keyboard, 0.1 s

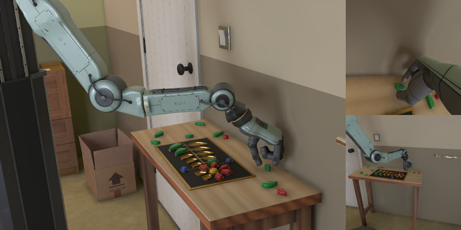R 256 546 1252, 4 98 17, 97 1 -25, 15, tips 19 32 149, 21 80 150, 8 52 90, -14 48 80. Base. Camera 575, -2 29 96, 100 7 0

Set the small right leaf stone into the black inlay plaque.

> f3 w1
